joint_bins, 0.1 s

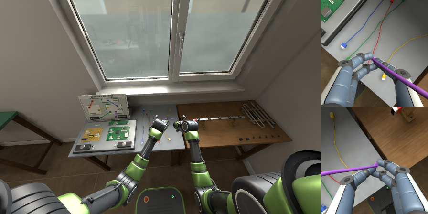R joints -2 -2 112 23 -72 114, 551 -197 901, 33 -22 -92, -51 -86 2, 0, tips 0 -5 143, 12 13 148, -12 -2 142. L joints -33 12 95 -4 -64 150, 568 -26 900, 30 27 -92, 58 -81 -4, 0, tips 0 6 143, 12 -12 146, -12 2 142. Torso joints 664. Base. Camera 112 -7 1668, 67 -5 -74, -7 -100 0

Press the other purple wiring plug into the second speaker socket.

128 128 128 128 128 128 0 128 128 128 128 128 128 128 128 128 128 128 128 128 128 128 0 128 128 129 128 129 128 128 128 128 128 128 128 128
